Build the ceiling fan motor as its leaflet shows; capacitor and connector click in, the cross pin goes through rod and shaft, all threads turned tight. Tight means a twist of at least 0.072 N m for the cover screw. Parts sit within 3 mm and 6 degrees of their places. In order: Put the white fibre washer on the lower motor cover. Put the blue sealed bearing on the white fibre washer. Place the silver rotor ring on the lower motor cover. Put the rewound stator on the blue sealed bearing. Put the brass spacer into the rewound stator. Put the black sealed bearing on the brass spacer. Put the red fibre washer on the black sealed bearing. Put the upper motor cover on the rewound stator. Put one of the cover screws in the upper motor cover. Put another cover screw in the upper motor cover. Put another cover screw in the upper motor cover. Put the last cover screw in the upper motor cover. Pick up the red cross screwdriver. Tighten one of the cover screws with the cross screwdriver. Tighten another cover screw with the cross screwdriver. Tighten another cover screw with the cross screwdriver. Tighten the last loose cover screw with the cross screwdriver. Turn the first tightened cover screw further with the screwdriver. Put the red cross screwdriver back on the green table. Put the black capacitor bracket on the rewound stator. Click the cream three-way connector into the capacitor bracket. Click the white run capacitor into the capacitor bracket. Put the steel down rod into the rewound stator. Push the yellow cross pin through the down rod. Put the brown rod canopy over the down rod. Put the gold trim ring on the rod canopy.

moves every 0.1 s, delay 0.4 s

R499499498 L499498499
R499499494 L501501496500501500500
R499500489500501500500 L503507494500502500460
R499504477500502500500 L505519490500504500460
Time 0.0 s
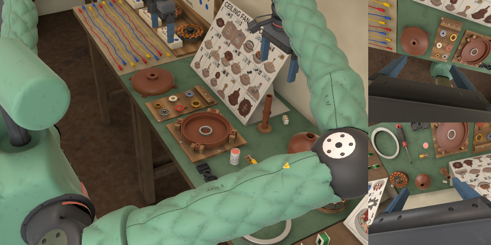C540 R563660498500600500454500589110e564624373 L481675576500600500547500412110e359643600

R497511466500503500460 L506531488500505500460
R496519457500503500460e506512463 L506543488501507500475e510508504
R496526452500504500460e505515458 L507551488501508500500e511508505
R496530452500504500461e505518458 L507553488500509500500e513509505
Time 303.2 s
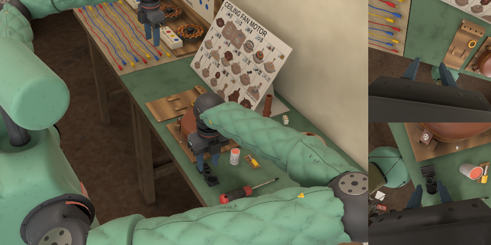C540 R516728472500600500590500543038e571641364 L471691592500600499552499415050e348665602

R500516500
R500518500501502500500
R500514499
R500508499
R499502499500500500500
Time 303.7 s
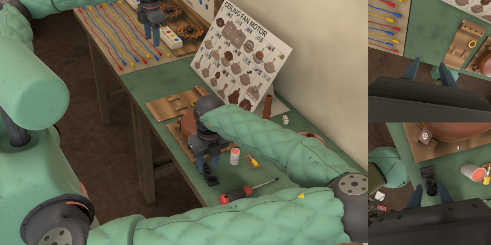C540 R516732473500600500590500543038e572643365 L471691592500600499553499415050e348665602

R499500499500500500462
hold
hold
hold
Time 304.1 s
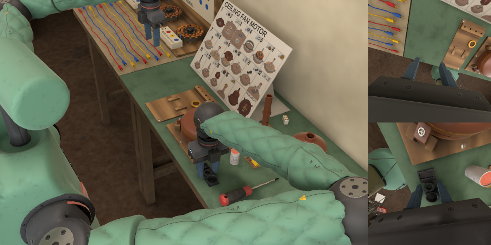C540 R516737473500600500591500541038e573646366 L471691592500600499552499415050e348665602

hold
hold
R500498499
R500492499500499500500e499496502
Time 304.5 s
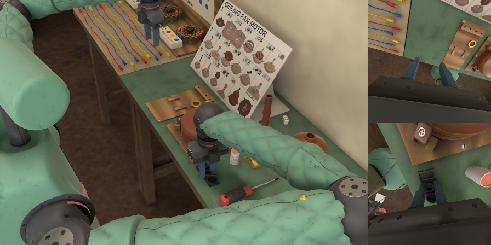C540 R516737473500600500591500541024e573646366 L471691592500600499552499415050e348665602

R500484500500496500500
R500472505500485500500
R501462510500472500500
R502455516500463500500e497490507
R502453520500459500500e496490513
R503454525500458500500e497493519
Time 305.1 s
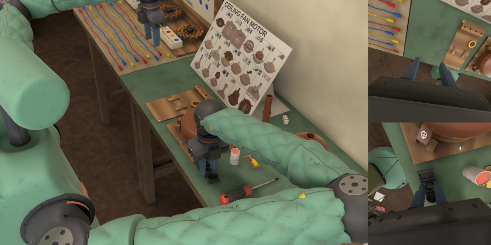C540 R517731474500600500587500549024e572643365 L471691592500600499553499415050e348665602

R504455528500457500500e498496523
R504459531500458500500e498499527
R504461534500458500500e498501531
R504467536501460500500e498505535
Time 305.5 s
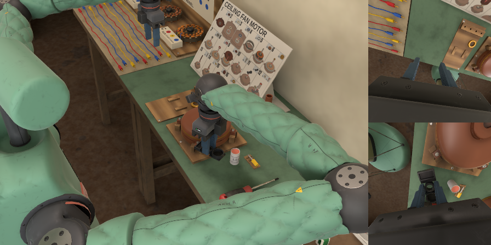C540 R518713482500600500548500588024e570638369 L471691592500600499553499415050e348665602

R504473536501462500500e498506536
R504484531500469500500e498507532
R503494523500478499500
R502498514501486499500
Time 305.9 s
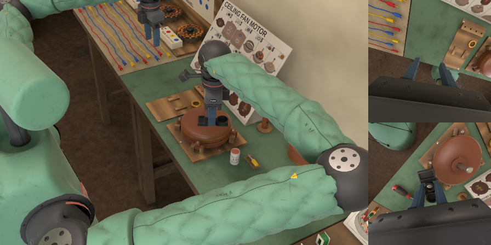C540 R520697496499600500492500600024e569637380 L471691592500600499552499415050e348665602

R501498507501492500500
hold
hold
hold
